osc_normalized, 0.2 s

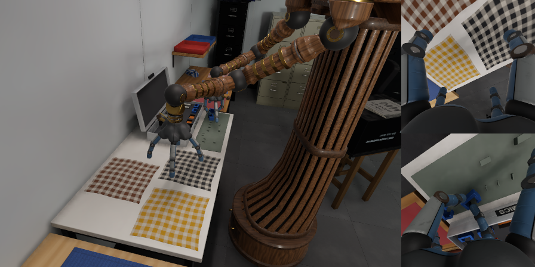R 487 -300 874, 0 0 -100, 99 15 0, 20, tips 0 -20 179, 146 0 158, 0 19 179, -146 0 158. L 670 385 1000, 0 0 -100, 0 -100 0, 195, tips 0 110 179, 110 0 179, 0 -110 179, -110 0 179. Base. Camera 577 1213 1640, -1 -85 -53, -100 -3 6

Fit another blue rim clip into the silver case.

[-0.003, 0.003, -0.045, 0.002, 0.003, -0.014, 0.80, 0.000, 0.000, 0.000, 0.000, 0.000, 0.000, 0.000, 0.000, 0.000, 0.000, 0.000, 0.000, 0.000, 0.000, 0.000, 0.000, 0.000, 0.000, -1.00, 0.000, 0.000, 0.000, 0.000, 0.000, 0.000, 0.000, 0.000, 0.000, 0.000, 0.000, 0.000, 0.000, 0.000, 0.000]
